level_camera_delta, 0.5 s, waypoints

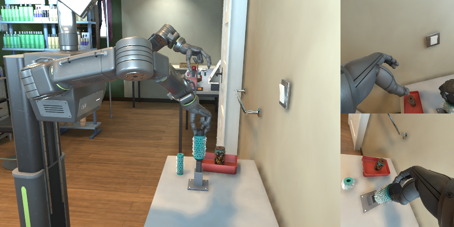R 111 345 1062, -1 100 0, 87 1 50, 25, tips 8 20 104, 21 55 105, 4 60 105, -9 36 47, -18 35 43. L 122 122 1223, 27 88 -39, -96 24 -12, 64, tips 13 -1 104, 19 -78 105, 6 -78 105, -8 -34 55, -18 -33 50. Base. Camera 573, 0 25 97, 100 -1 0

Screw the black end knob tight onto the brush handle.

R500500500500501500511t501493500i500507500m499506500r500500501l501499501 L500500500500500500499t500500500i500499500m500500500r500500500l500500500 B500500500
